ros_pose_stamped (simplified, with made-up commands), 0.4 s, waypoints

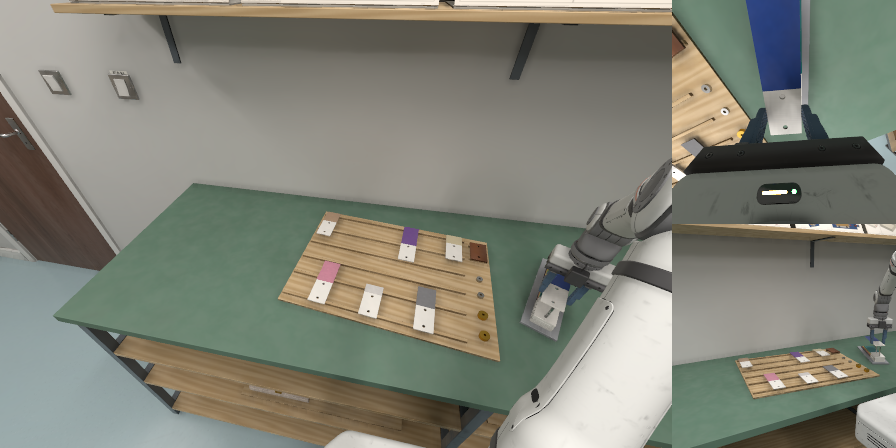R 532 -280 111, 1 1 -100, -46 -89 -1, 49. Base. Camera 7 166 698, 75 15 -65, 19 -98 0
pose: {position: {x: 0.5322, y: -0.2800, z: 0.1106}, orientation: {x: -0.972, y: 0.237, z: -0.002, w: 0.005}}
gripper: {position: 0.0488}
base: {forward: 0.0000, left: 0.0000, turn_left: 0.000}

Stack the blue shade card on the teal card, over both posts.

pose: {position: {x: 0.5337, y: -0.2917, z: 0.1083}, orientation: {x: -0.971, y: 0.238, z: -0.003, w: 0.002}}
gripper: {position: 0.0378}
